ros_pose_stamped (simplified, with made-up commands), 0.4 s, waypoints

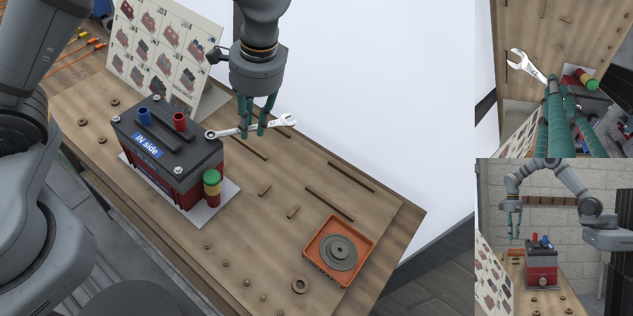R 531 -98 1040, 0 0 -100, -56 -83 0, 27. Base. Camera 155 -365 1560, 46 37 -81, 65 -76 2
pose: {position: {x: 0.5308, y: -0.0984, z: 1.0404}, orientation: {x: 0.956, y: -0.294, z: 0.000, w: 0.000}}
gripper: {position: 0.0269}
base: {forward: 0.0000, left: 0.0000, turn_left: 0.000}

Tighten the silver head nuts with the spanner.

pose: {position: {x: 0.5148, y: -0.1150, z: 1.0410}, orientation: {x: 0.910, y: -0.415, z: 0.001, w: -0.001}}
gripper: {position: 0.0010}
